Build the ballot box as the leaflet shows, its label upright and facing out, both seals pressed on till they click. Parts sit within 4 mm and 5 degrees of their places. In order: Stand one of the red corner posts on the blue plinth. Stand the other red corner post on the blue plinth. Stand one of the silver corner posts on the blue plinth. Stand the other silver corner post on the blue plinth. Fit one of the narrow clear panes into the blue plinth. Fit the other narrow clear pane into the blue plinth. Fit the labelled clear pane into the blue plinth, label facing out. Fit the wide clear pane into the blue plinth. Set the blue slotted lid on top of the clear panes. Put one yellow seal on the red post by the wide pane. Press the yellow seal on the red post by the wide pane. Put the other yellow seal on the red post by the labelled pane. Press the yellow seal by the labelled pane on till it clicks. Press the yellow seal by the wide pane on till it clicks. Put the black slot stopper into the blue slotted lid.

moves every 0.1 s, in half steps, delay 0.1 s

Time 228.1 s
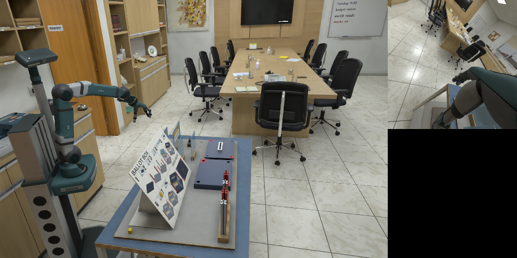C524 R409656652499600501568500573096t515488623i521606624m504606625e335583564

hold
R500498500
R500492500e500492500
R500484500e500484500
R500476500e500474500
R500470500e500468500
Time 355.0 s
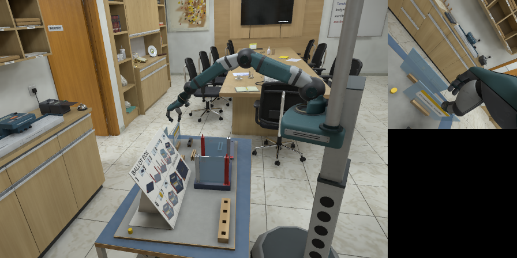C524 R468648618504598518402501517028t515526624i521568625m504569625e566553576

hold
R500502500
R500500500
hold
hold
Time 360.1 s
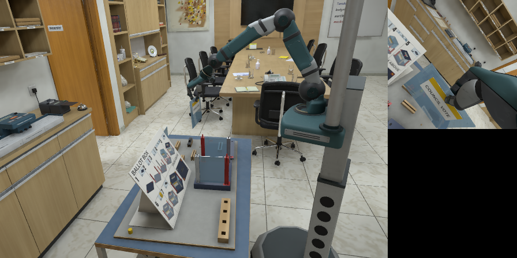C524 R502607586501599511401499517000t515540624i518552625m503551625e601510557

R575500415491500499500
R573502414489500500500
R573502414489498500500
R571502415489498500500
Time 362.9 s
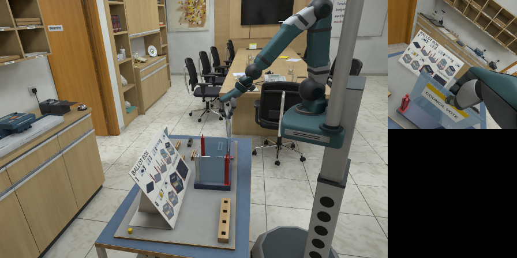C524 R539613536498599486401500515000t513540624i518552625m503551626e634501544

hold
hold
hold
R494506496501496502500
R488514492503494503500
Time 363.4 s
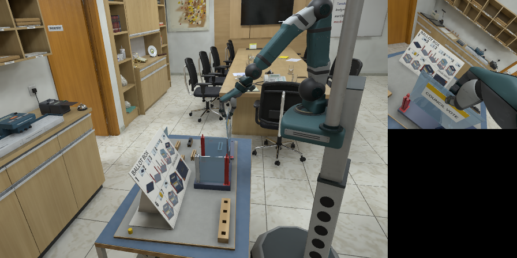C524 R539613535498599486401500515000t513540624i518552625m503551626e634501544

R489518494503494503500
R495518498
R500512500
R502504499
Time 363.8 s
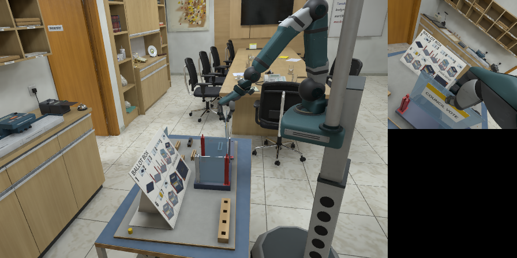C524 R537616534497599488401499511000t513540624i518552625m503551626e629502544

hold
hold
hold
hold
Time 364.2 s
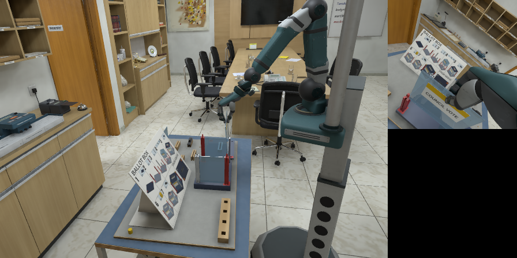C524 R537617534497599488401498511000t513540624i518552625m503551626e628502544

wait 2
R499500503
R497502503498502501500
hold
Rt500524489i501483492m502491494
R501500502500500500500
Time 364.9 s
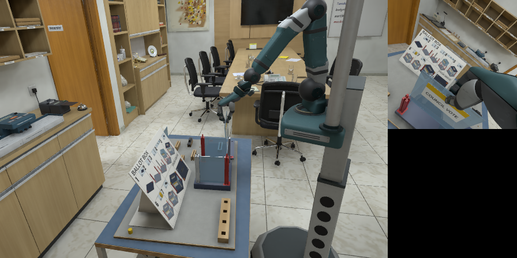C524 R536617534497599487401498512000t513540624i518552625m503551626e628502544

Ri500484493m501490494
R500502500i498489495m501488493
R500506500i497491496
R500508500
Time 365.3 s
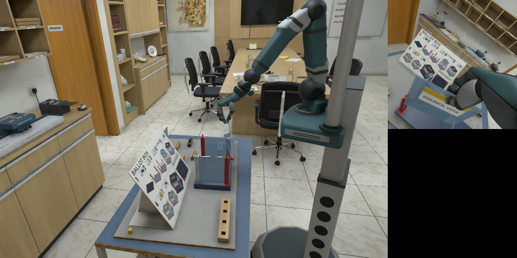C524 R536617535496599487401498512000t512540624i523550625m503553626e627502544

R500506500t502523490i498489495m500486493
R501502497
R500500496t503523489i499487494m498486492
Rm497485491
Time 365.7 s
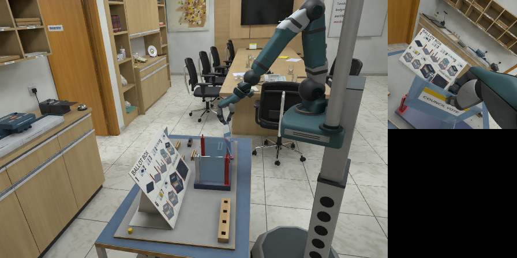C524 R537619534497599487401498512000t512540624i521551625m509553626e626502544

R499500498t504524489i499489495m496484490
R499500498500500500500t505524490i498491496m498485492
Rm502489495
R500504500t506525490i498490496m500488494
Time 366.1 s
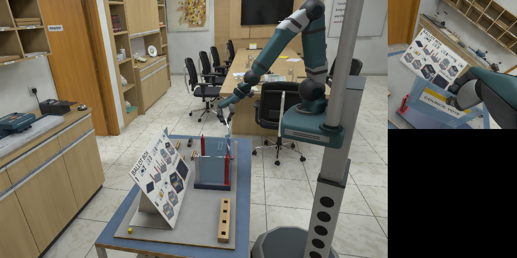C524 R536619534497599487401498512000t511539624i522550625m504552625e626502544

R501510502t506524490i499488495m499487493
R501512502
R500510500t507524489i498487494m503491495
R502506499i497488495
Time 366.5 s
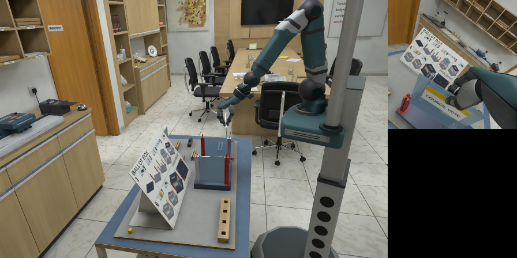C524 R536621534497599487401498512000t512539624i523551625m501552625e624502544

hold
Ri499486493m502489494
hold
hold
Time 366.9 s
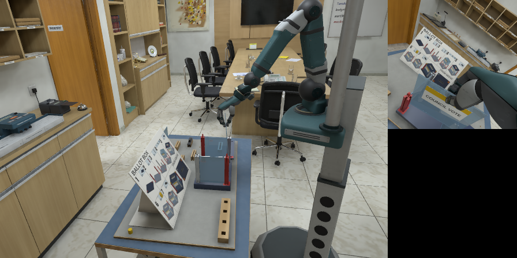C524 R537622534497599487401498512000t513540624i522552626m503553626e623502544

R500490500t506524490i497488495
R501482502
R501478502
R501478502
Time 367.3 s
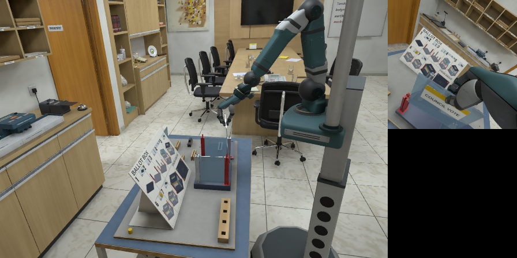C524 R537620534497599487401498512000t513540624i523552625m504553626e625502544

R499478503t507524489i497486493
R501484502
R501490502
R500496500i499484493
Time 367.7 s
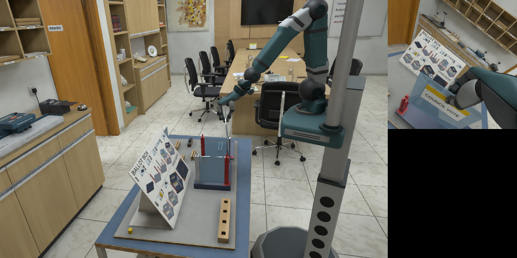C524 R537616535497599487401498512000t513540624i520552625m504552626e629501544

hold
hold
Ri503481491
hold
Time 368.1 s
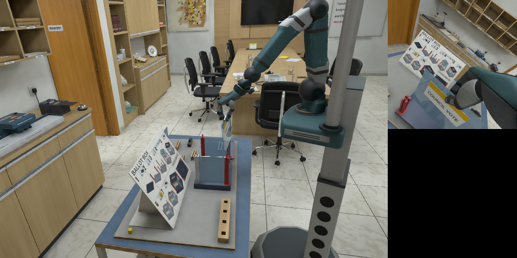C524 R537615535497599487401498512000t514540624i517553625m504551625e630501544

hold
R498498496502496499500t504524489i500484493
R499498492504492500500
R499498487505490502500
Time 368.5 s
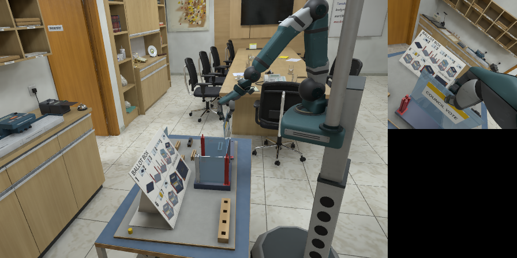C524 R536615534497599488401498511000t515540624i520552625m504551625e629501544

R499498487505488502500
R500498489504490500500
R499500492504492498500
R500500494
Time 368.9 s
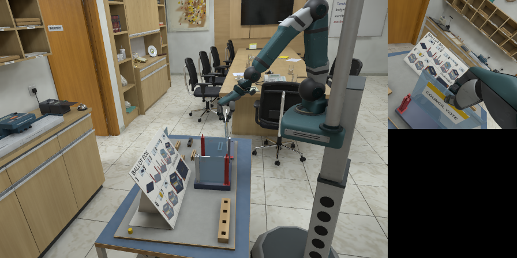C524 R536615532497600492400497503000t515540624i521553626m504551625e629501544

hold
hold
hold
hold
R500500504498502501500
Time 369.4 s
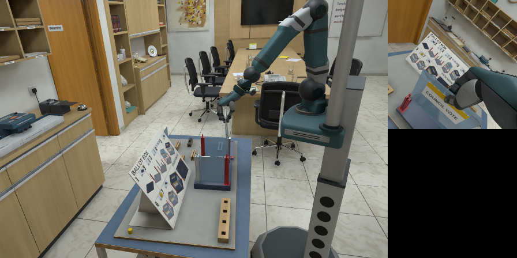C524 R536615531497600492400498502000t515540624i521553625m504551625e629502544

R501500508498504501500
R502502510498506501500
R501502508498504501500
R500502504
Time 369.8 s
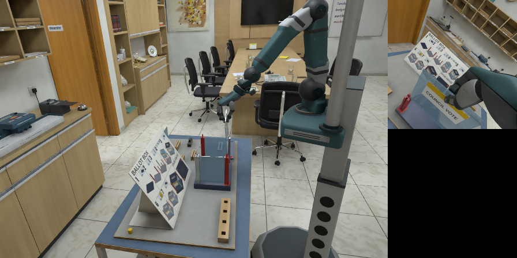C524 R536615532497600491400497504000t515540624i521553625m504551625e629501544

hold
hold
hold
hold
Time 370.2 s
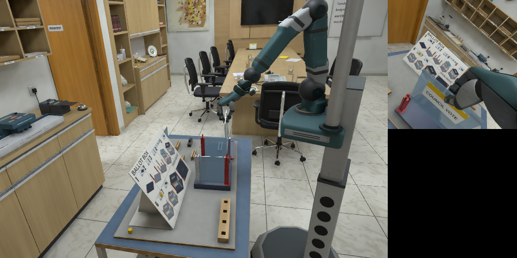C524 R536616533497600491400497505000t515540624i521553625m504551625e629502544

R503500501
R503500501498502501500
Rt502524489
R500500500
R500504500
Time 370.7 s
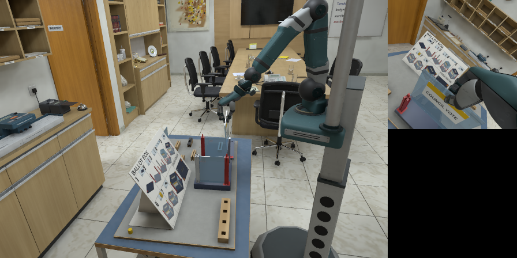C524 R537616533496599491400497506000t515540624i521553625m504551625e629502544

R500508500
R501510502
R503510501
R501506497
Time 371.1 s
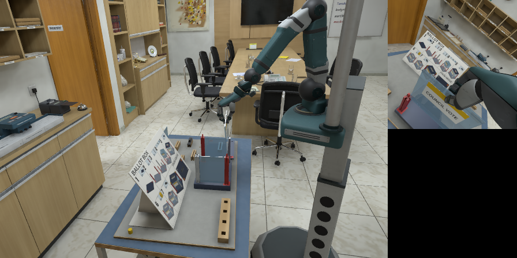C524 R536617533496599491400497506000t515540624i521553625m504551625e628502544

R498502496
R498500496
hold
hold
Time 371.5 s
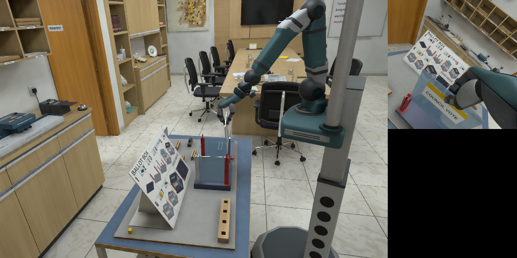C524 R536618532496599490400497506000t515540624i521553625m504551625e626502544

hold
R500506500
R500512500
R500516500
R500516500
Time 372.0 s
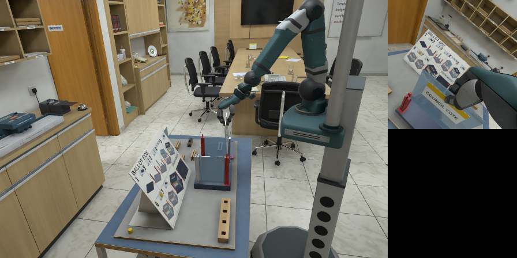C524 R536620532496599490400497506000t515540624i521553625m504551625e625502544

R502514499
R502512499
R500508500500500500500
hold
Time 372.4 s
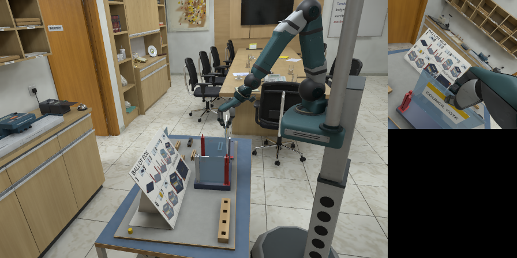C524 R537623532496599490400497506000t515540624i521553625m504551625e622503543

hold
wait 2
R510502509502500499500
R519510516
R519528514
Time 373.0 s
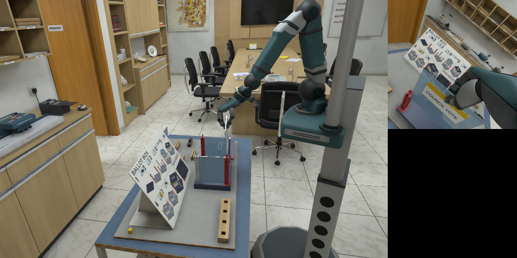C524 R537623533496600491400497506000t515540624i521553625m504551625e622503543

R511548511502500499500
R502566506
R501578502500500500500
R500582500
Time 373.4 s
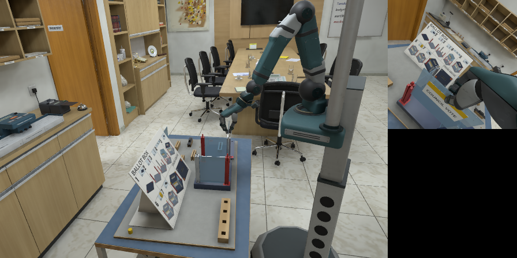C524 R540633535497600492400497506000t515540624i521552625m504551625e613505543

R501582502
R501572502
R500558500
R500540500
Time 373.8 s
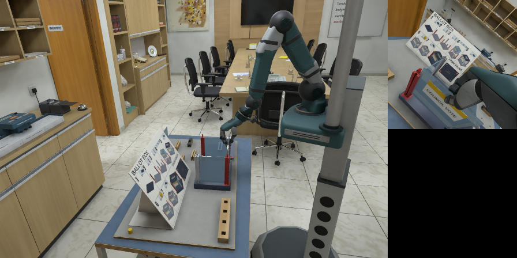C524 R540650535497600492400497506000t515540624i521552625m504551625e593514542

R501526502
R501512502
hold
hold
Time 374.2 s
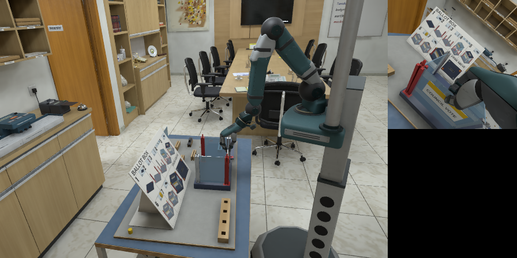C524 R539656535496600492400497506000t515540624i521552625m504551625e586518542

R501502502t501518492i499488495m501493496
Rt500506498i500496499m500498499
Rt500499500i500501500m500501500
Rt500497500i500503500m500503500
Rt500495500i500505500m500505500
Rt500485500i500516499m500515500
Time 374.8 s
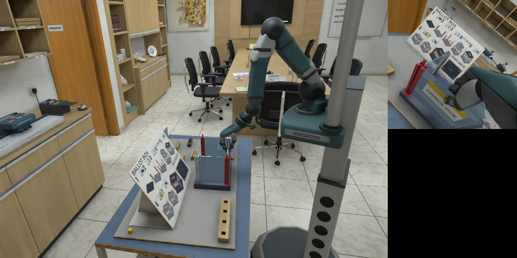C524 R539656535496600492400497506001t515538624i521554626m504553626e586518542

Rt500488500m500515500
Rt500492500i500509500m500510500
Rt500498500
hold
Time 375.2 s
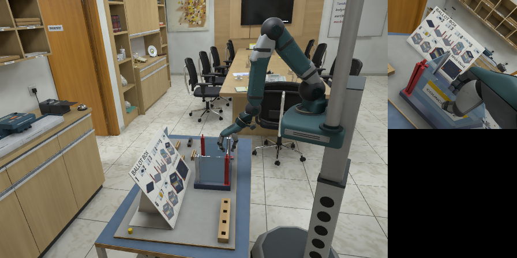C524 R540657535496600492400497506028t515525624i521569625m504568625e586519542

R500496500
R500476500
R501454502
R494436507
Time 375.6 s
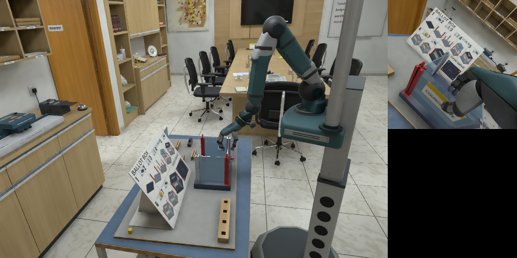C524 R539653535496600492400497506029t515525624i521569626m504568626e588517542

R483430516503502501500
R457454537506502500500
R432482556508504499500
R417498567510504498500
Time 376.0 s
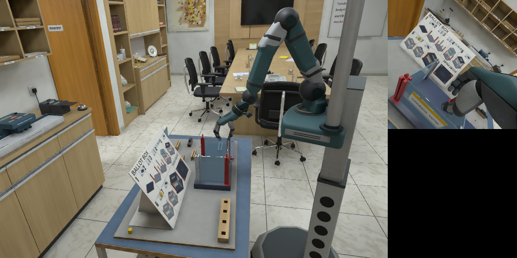C524 R533642540496600495400497507029t515525624i521569626m504568626e600510544

R417502571510504498500
R420500569508504499500
R420500568506504500500
R416500569506504500500
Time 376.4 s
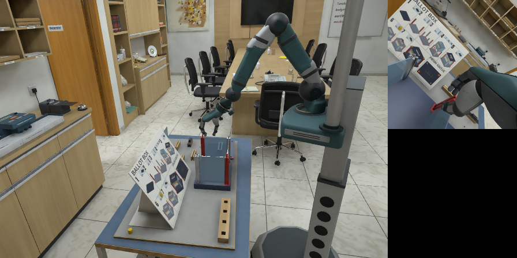C524 R516642554498600501401498510029t515525624i521569626m504568626e593514549

R415500567506504500500
R414500565506502500500
R416500565506502500500
R416500563504502500500
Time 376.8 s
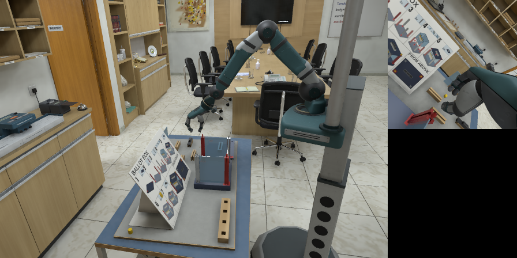C524 R497642568500600505401499512029t515525624i521569626m504568626e584521554

R414500564504502500500
R413500562504502500500
R413500562503502501500
R414500559503502501500
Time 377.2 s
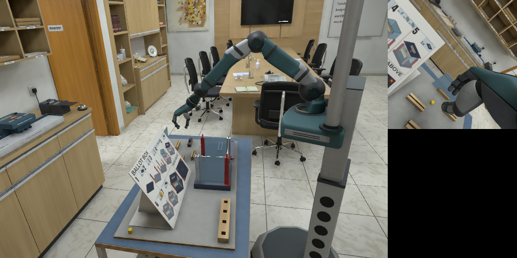C524 R478642582501600508401500514029t515525624i521569626m504568626e574532560

R413500557503502501500
R411500558502502499500
R413504557502502499500
R425524548
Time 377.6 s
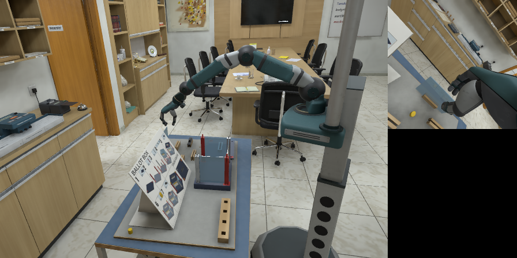C524 R460642594503600509401501515029t515525624i521569626m504568626e565548565

R442544537
R468548522
R489538509501500502500
R496520502
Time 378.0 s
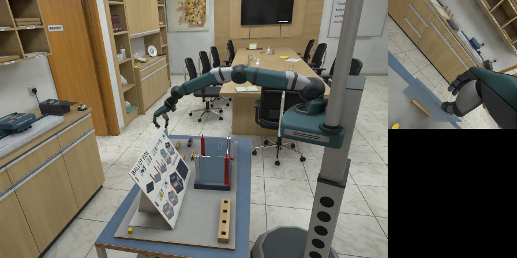C524 R450650601503599510401501516029t515525624i521569626m504568626e558570569

hold
R499502498
hold
hold
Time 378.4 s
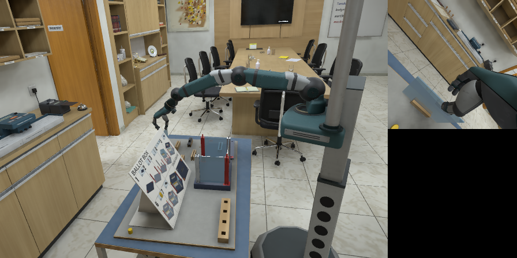C524 R449652601502599510401501516029t515525624i521569626m504568626e558573569

hold
R501516502
R502530504
R502542504
R499542503
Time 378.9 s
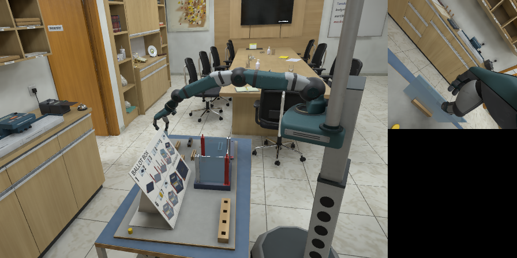C524 R450655601503599510401501516029t515525624i521569626m504568626e557575570

R501538502
R501526502501500502500
R501514502
hold
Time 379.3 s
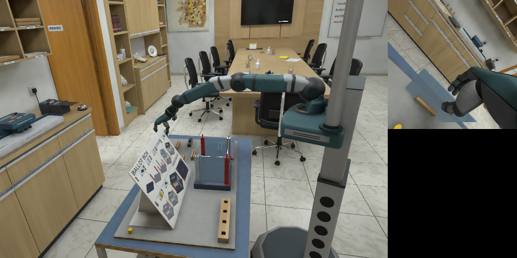C524 R449663601502599511401500516029t515525624i521569626m504568626e557580570

hold
hold
Rt500505500i501494500m500494500
hold
Rt500505500i500494500m500494500
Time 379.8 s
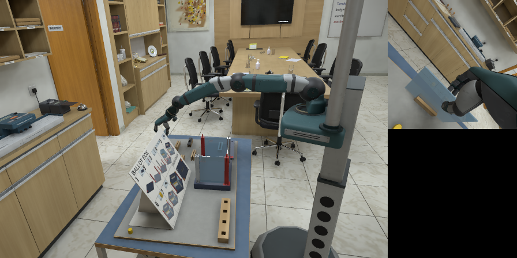C524 R449664602502599511401500516026t515526624i521567626m504567626e557581570

Rt500504500i500494500m500494500
Rt500504500i500494500m500494500
Rt500504500i500494500m500494500
Rt500504500i500494499m500494499
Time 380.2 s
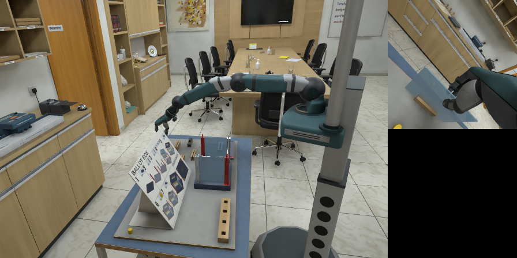C524 R449664601502599511401500516011t515532624i521558626m504558626e557581570

Rt500504500i500493499m500494499
Rt500504500m500495500
Rt500504500i500497500
R500490500t500504498i499498499m500499499
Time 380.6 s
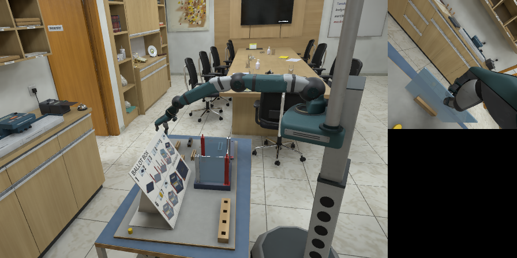C524 R449664601502599511401500516001t515536625i521552625m504552626e557581570

R500474500t501514495i499492496m500497497
R500454500t502522490i499487493m501493495
R500438500t503524490i499485493m501492496
R500422500
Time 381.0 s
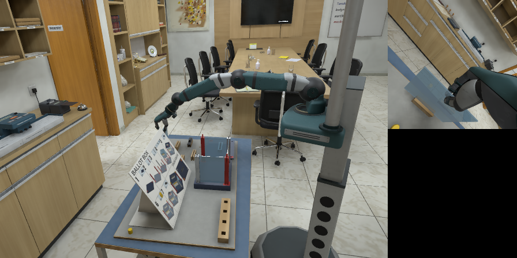C524 R449657601502599511401500516000t515538623i523551624m504551624e557577570

R500406500m500492496
R500396500i496488494m500491495
R501394502
R501394502
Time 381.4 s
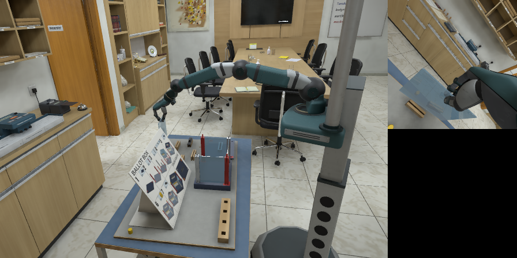C524 R449637601502599511401500516000t515538624i524549624m504552625e559565569

R502394499
R511398491
R528406480497500499500
R550426464
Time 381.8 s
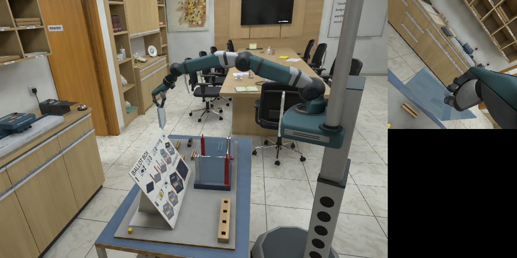C524 R451615600502599511401500516000t515538624i524549624m504552625e562555568

R570456450496500500500
R581482441
R585496439496500500500i495487493
R584502437496500500500
